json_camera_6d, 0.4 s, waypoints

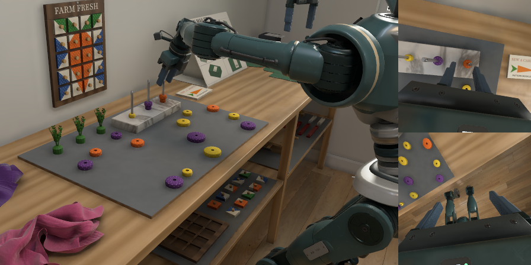R 326 -349 1332, -6 91 42, 74 -24 63, 110. L -120 -182 1418, -40 70 59, 57 -32 76, 40. Base. Camera 1366, 6 -91 -42
{"right": {"position": [0.326, -0.349, 1.332], "rotation": [-0.668, -0.351, 0.656, 0.741, -0.237, 0.628], "gripper": 0.110}, "left": {"position": [-0.120, -0.182, 1.418], "rotation": [-0.716, -0.644, 0.268, 0.569, -0.317, 0.758], "gripper": 0.040}, "base": [0.000, 0.000, 0.000]}

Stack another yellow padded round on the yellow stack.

{"right": {"position": [0.326, -0.349, 1.332], "rotation": [-0.668, -0.351, 0.656, 0.741, -0.238, 0.628], "gripper": 0.110}, "left": {"position": [-0.087, -0.129, 1.287], "rotation": [-0.867, -0.495, -0.054, 0.174, -0.403, 0.898], "gripper": 0.040}, "base": [0.000, 0.000, 0.000]}
